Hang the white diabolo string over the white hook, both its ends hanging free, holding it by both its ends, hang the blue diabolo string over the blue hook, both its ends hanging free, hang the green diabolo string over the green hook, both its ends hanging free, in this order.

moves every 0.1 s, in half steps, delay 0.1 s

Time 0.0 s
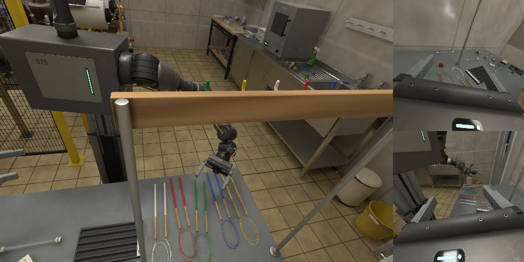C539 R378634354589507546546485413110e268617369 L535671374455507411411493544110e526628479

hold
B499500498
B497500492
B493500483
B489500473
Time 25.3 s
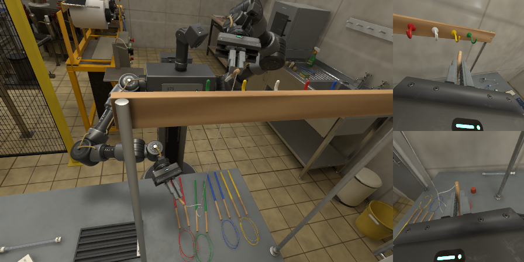C539 R507672356555533423418500442008e400670403 L530541360487520403401500514008e585557452

R531492505 L520472502496498499500
hold
L498500499
hold
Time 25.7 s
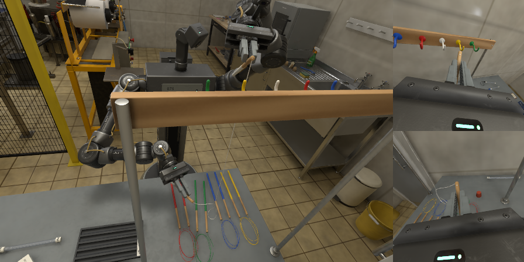C539 R513671357555529422418500442008e407674402 L534536360488517402401500512008e587556454

hold
hold
hold
hold
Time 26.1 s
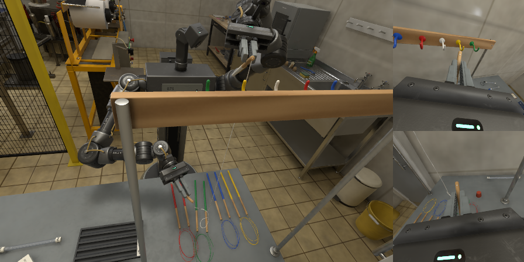C539 R513671357555529422418500442008e407674402 L534536360488517402401500512008e587556454

hold
hold
hold
hold
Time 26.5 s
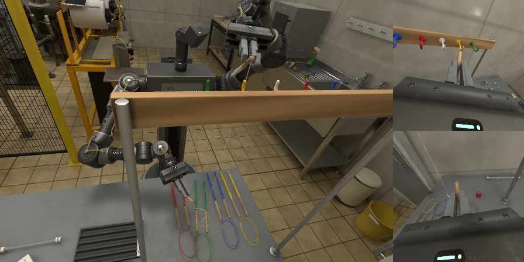C539 R513671357555529422418500442008e407674402 L534536360488517402401500512008e587556454

hold
hold
hold
hold
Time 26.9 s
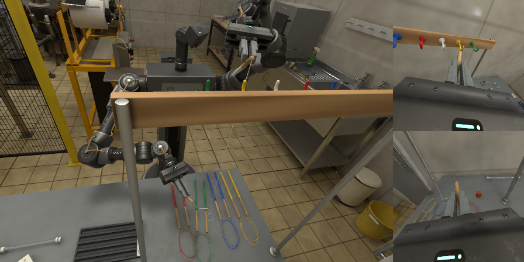C539 R513671357555529422418500442008e407674402 L534536360488517402401500512008e587556454

hold
hold
hold
hold
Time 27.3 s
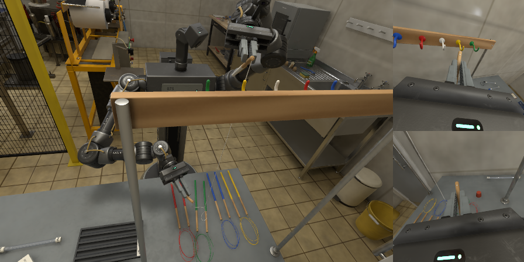C539 R513671357555529422418500442008e407674402 L534536360488517402401500512008e587556454

hold
hold
hold
hold
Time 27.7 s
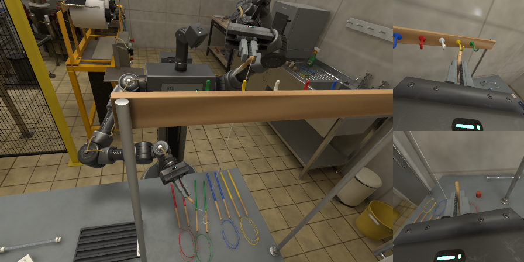C539 R513671357555529422418500442008e407674402 L534536360488517402401500512008e587556454

hold
hold
hold
hold
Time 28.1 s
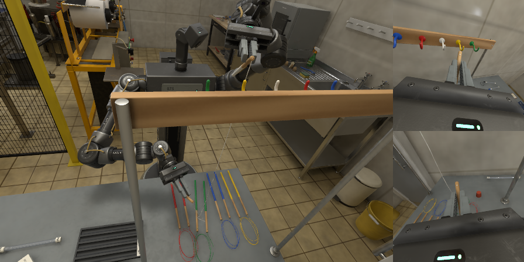C539 R513671357555529422418500442008e407674402 L534536360488517402401500512008e587556454

hold
hold
hold
hold
